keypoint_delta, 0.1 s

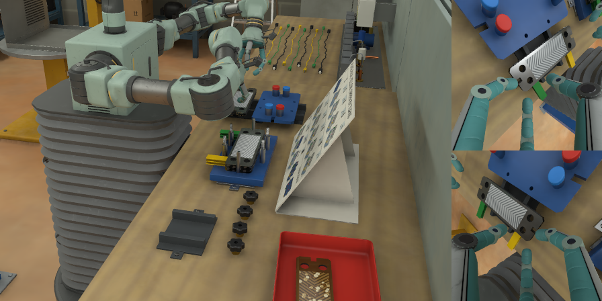R 32 590 1526, 12 85 52, -19 53 -83, 45, tips 0 -43 147, 21 12 147, -21 12 147. L 88 588 1770, -12 85 -51, -19 -53 -83, 45, tips 0 43 146, 22 -12 147, -21 -10 146. Base. Camera 692, 1 46 89, 100 -1 0

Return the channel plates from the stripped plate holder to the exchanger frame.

R502522504500499503500503495t500499500i500500500m500500500 L499524502503502502500498495t500500500i499501500m500500500 B500500500
